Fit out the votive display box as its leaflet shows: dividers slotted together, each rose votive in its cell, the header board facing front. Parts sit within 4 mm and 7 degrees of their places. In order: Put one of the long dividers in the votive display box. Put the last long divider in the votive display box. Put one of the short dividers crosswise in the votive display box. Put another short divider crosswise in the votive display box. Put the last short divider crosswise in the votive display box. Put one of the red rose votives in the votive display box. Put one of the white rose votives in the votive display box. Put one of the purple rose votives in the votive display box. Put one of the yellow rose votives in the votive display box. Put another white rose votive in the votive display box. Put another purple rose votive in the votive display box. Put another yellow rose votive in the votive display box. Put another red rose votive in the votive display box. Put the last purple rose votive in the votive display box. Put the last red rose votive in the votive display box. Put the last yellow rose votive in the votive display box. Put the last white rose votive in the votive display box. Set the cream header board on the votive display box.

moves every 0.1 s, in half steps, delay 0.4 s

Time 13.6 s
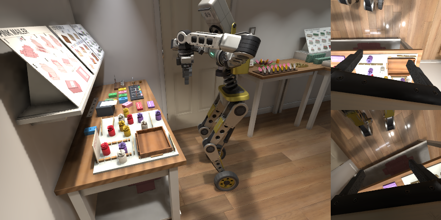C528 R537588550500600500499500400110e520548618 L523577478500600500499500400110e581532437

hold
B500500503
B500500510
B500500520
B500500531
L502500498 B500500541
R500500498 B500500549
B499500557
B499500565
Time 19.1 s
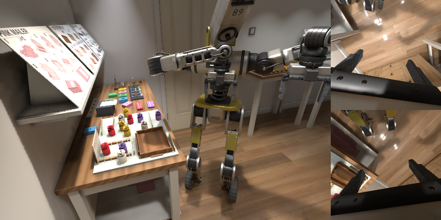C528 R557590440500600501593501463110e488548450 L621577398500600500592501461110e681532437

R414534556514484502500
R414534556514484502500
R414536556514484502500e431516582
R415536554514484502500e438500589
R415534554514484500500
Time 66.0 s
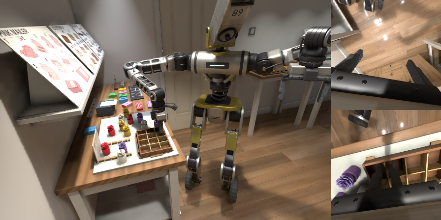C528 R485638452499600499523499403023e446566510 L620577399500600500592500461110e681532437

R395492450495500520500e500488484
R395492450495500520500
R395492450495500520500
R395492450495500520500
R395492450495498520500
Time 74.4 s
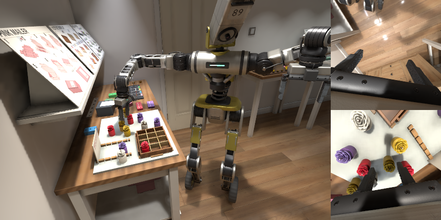C528 R431625476490599497465494406054e452560547 L620577399500600500592500461110e681532437

R492502517
hold
hold
R498516498
R498534498
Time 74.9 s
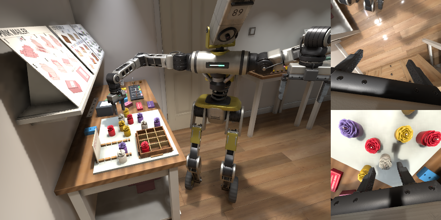C528 R421627494500600500448500415054e457561556 L620577399500600500592500461110e681532437

R500544500
R500544500
R500540500
R500532500
R500518500
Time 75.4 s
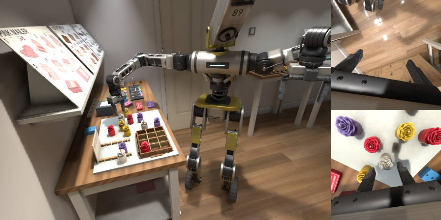C528 R420630494500600500448500415054e456560555 L620577399500600500592500461110e681532437

hold
hold
R500500500500500500480
hold
hold
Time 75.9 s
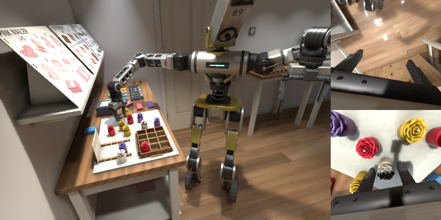C528 R420639494500600500448500415054e455560553 L620577399500600500592500461110e681532437

hold
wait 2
R500476500
R500452498
R505434493
R512430483500502500500
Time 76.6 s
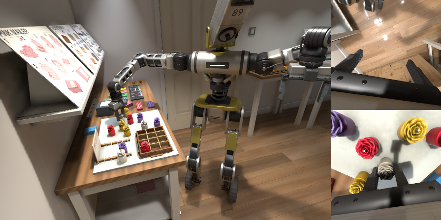C528 R420639494500600500448500415036e455560553 L620577399500600500592500461110e681532437

R525434465500504500500
R537446446500506500500
R550468426500508500500
R557486413500510500500
R562496407500510500500
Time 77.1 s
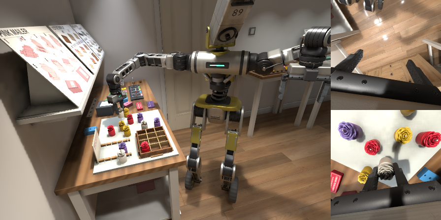C528 R422625492500600500447500415036e456560555 L620577399500600500592500461110e681532437

R562498407500510500500
R562500409500510500500
R562500409500510500500e481494415 Le500500500
R562498407498512500500
R560496407498512500500
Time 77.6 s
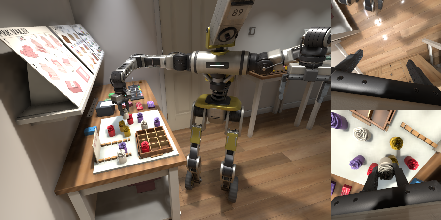C528 R436619471500600500440500420036e450560544 L620577399500600500592500461110e681532437

R562500409500510498500
R562502409500510500500
R557518417500510500500
R547534429498508500500
R528544457
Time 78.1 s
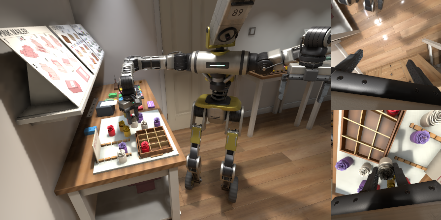C528 R452619446500600500433500426036e445559521 L620577399500600500592500461110e681532437

R512546483498502500500
R502530498
hold
hold
hold
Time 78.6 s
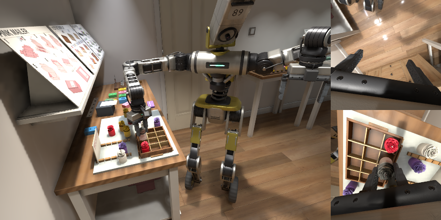C528 R464626429500600500428500431036e448561499 L620577398500600500592500461110e681532437

R498516500e501496496
R498534500502500500500e503506490
R498538500e503512490
R500534500
R500526500
R500516500
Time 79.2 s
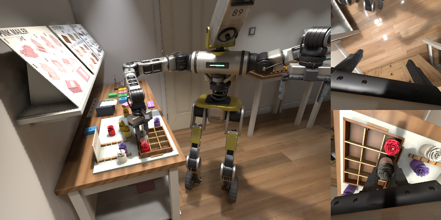C528 R464630429500600499428500431036e448563498 L620577399500600500592500461110e681532437

hold
R500502500
hold
hold
R500500500500500500511
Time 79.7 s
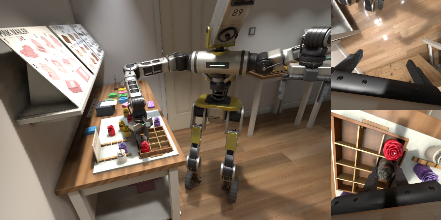C528 R464638429500600501428500431036e448565497 L620577399500600500592500461110e681532437

hold
hold
hold
R500486500
R500464500
R499440506
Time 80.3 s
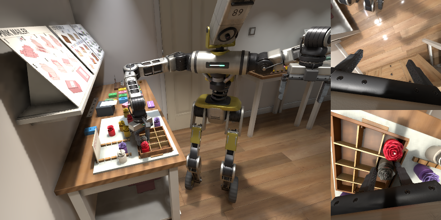C528 R464638429500600500428500431047e448565497 L620577399500600500592500461110e681532437

R498426518
R492438543500500500507
R484468577
R479494602
R478506610
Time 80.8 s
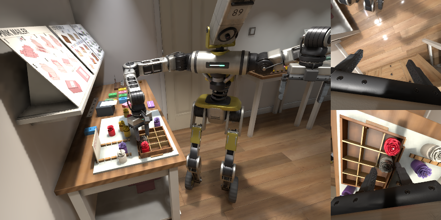C528 R464629430500600500428500431047e448563498 L620577399500600500592500461110e681532437

R478510608
R478510608
R478508608
R478508608
R478508606e545498609
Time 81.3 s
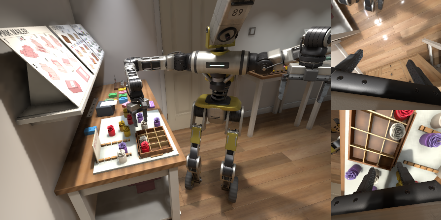C528 R459624453500600500428500431054e445561520 L620577399500600500592500461110e681532437

R481508604e553502604 Le500504498
R484508593 Le500494502
R487506569
R490504543
R496500518500500500500
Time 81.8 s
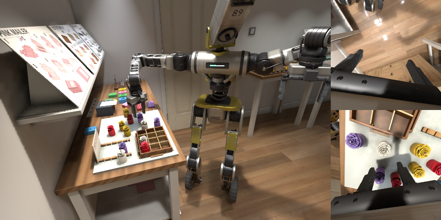C528 R453626481499600500428500431054e453560550 L620577399500600500592500461110e681532437

hold
hold
R498516498
R498532498
R500542500
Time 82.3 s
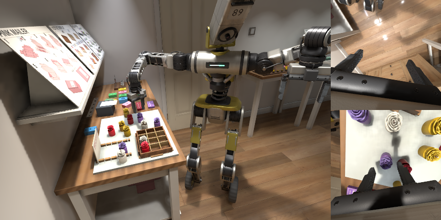C528 R451627494500600500428500431054e463560565 L620577399500600500592500461110e681532437

R500544500
R500540500
R500532500
R500518500
hold
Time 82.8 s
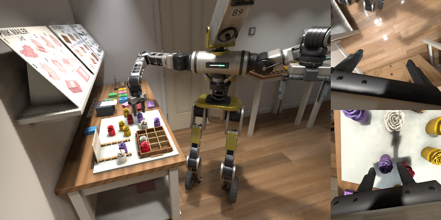C528 R451634494500600500428500431054e462560563 L620577399500600500592500461110e681532437

hold
R500500500500500500480
hold
hold
hold
hold
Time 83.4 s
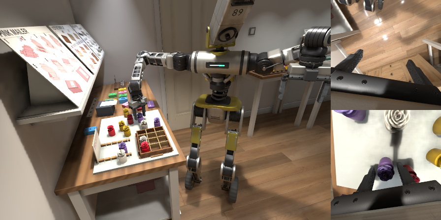C528 R451639494500600500428500431054e460559561 L620577399500600500592500461110e681532437

hold
R500478500
R500452498
R501434492
R504430482e500508500
R507436461
R512446437
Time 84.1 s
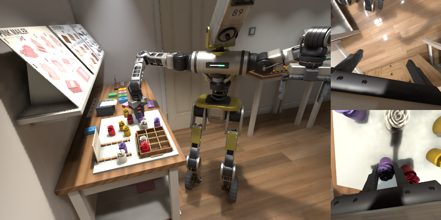C528 R451638494500600500428500431036e460559562 L620577399500600500592500461110e681532437

R517466413
R519484400
R522496394
R522498392
R522498392
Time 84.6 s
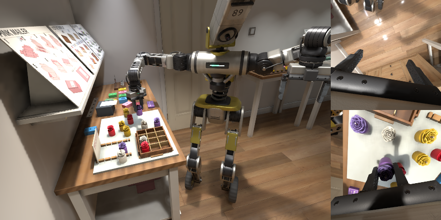C528 R452621486500600500428500431036e458560558 L620577399500600500592500461110e681532437

R520502394e482494391
R518518404e491496398
R517534417e499502415
R511546449
R503544480
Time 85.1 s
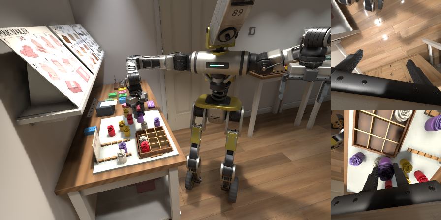C528 R458619458500600500428500431036e446560529 L620577399500600500592500461110e681532437

R498528498
hold
hold
R500500500
R500504500
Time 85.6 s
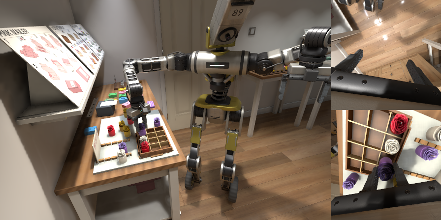C528 R461627441500600501428500431036e446562510 L620577398500600500592500461110e681532437

R500518500
R500532500
R500538502
R500536500
R500526500
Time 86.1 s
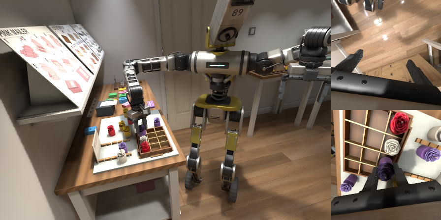C528 R461629441500600500428500431036e446562510 L620577399500600500592500461110e681532437

R500516500498500500500
hold
hold
hold
R500502500500500500511
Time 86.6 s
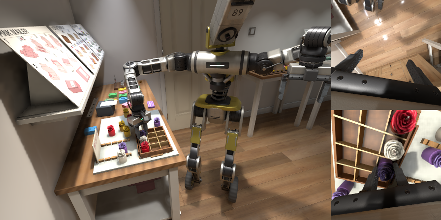C528 R461638441500600500428500431036e446565509 L620577399500600500592500461110e681532437

hold
hold
hold
R500496498
R500478498
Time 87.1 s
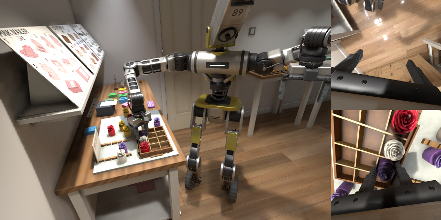C528 R461638441500600499428500431047e446565509 L620577399500600500592500461110e681532437

R498458502
R489444511
R477440523500500500507
R456458543
R436482558
R427496567
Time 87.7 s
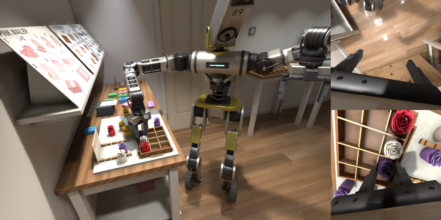C528 R461634441500600499428499431047e446564510 L620577399500600500592500461110e681532437

R425498567
R427496567502500500500
R427496565
R429496564
R436500558
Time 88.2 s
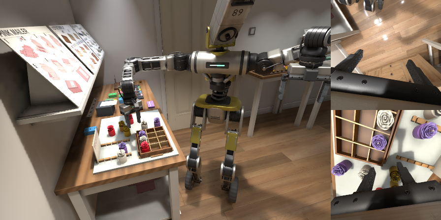C528 R448625453500600499428499431054e446561525 L620577399500600500592500461110e681532437

R456510541
R475520521
R491516509
hold
hold
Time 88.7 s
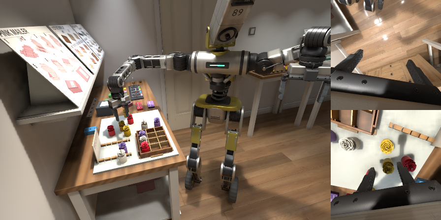C528 R430624470500600500428500431054e449560539 L620577399500600500592500461110e681532437

hold
R500516498
R500532498
R500542500
R500542500
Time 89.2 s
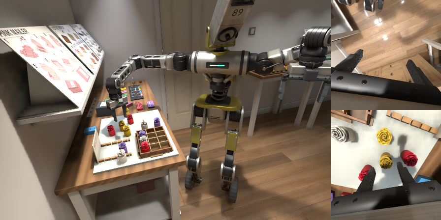C528 R426627473500600500428500431054e449561540 L620577399500600500592500461110e681532437

R500540500
R500532498
R500518498
R500506500
hold
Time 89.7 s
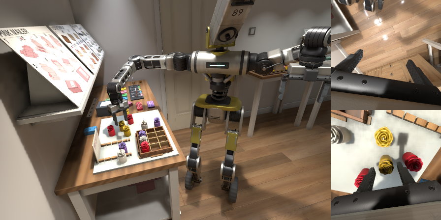C528 R426635473500600500428500431054e449561539 L620577399500600500592500461110e681532437

R500500502500500500480
hold
R500502500
hold
hold
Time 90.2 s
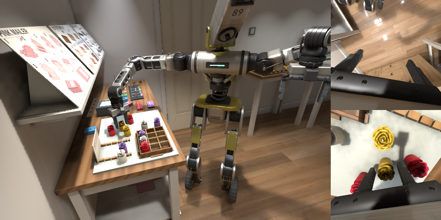C528 R427639472500600500428500431054e448562538 L620577399500600500592500461110e681532437

hold
R500480500
R502456498
R504438497
R513432492
R526436483
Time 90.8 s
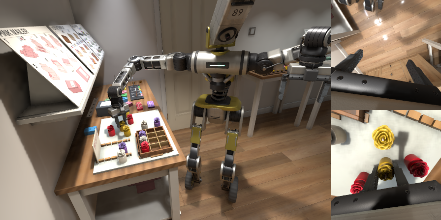C528 R427639473500600500428500431036e448562538 L620577399500600500592500461110e681532437

R544444473
R564462460
R579478450
R585490446e488494454 Le500500500
R585500446
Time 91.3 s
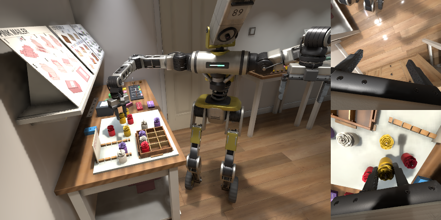C528 R431623470500600500428500431036e449560540 L620577399500600500592500461110e681532437

R577516451
R563538462
R537546478
R515544492
R502526498
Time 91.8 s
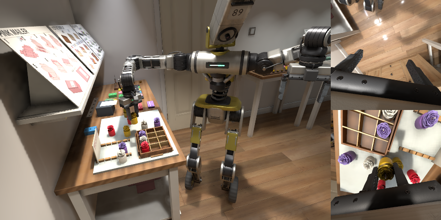C528 R451619457500600500428500431036e447560530 L620577399500600500592500461110e681532437

hold
R500500500
hold
R500502500
R500516500
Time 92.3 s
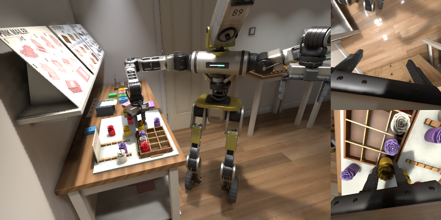C528 R458628453500600500428500431036e446562523 L620577399500600500592500461110e681532437

R500532500
R500538500
R500536500
R498526500500502500500
R500516500
R500506498
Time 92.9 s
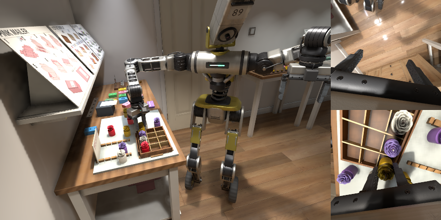C528 R458633453500600500428500431036e446563522 L620577399500600500592500461110e681532437

hold
hold
R500500500500500500511
hold
hold
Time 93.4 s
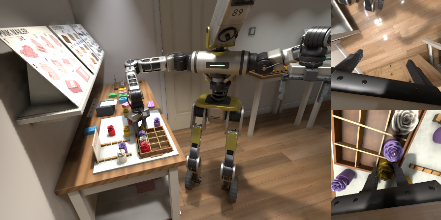C528 R458638452500600500427500431036e446564521 L620577399500600500592500461110e681532437

hold
R500496500
R500478500
R500456500
R497436494500498500500
R492430481500496500507
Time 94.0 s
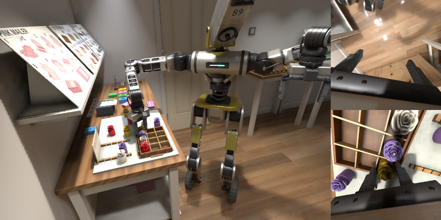C528 R458638452500600500427500431047e446564521 L620577399500600500592500461110e681532437

R482450451500492500500e497486457
R471480424500488500500e499488427
R463500407500484500500
R464508403500484500500
R464510403500484500500
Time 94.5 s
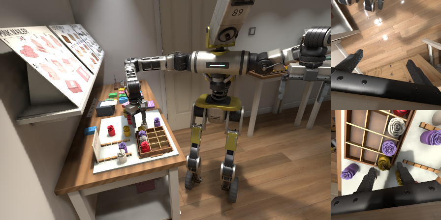C528 R457624449500600500429500430054e446562521 L620577399500600500592500461110e681532437

R464512405500484502500
R463512407500484502500
R467512413498486502500
R473508430498488500500
R480508451500492500500
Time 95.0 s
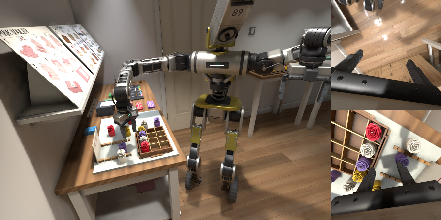C528 R448624425501600500439501421054e448561499 L620577399500600500592500461110e681532437

R489504474500496502500
hold
R498500498
hold
hold
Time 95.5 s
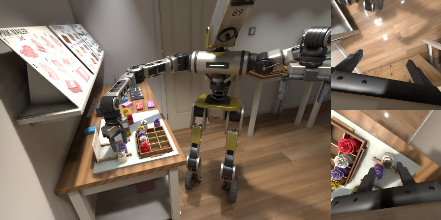C528 R441627407501600501448501415054e457564477 L620577399500600500592500461110e681532437

R500516500
R500532500
R500544500
R500546500e505514493
R500540500
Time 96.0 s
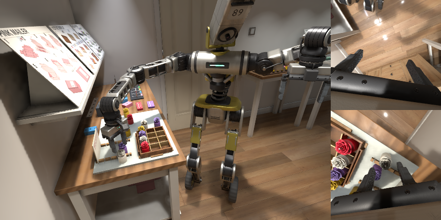C528 R440627406500600500448500415054e458564476 L620577399500600500592500461110e681532437

R500532500
R500518500
hold
R500500500
R500500500500500500480
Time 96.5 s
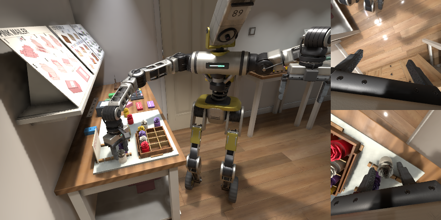C528 R440638406500600500448500415054e459568474 L620577399500600500592500461110e681532437

hold
hold
hold
hold
hold
R500480500
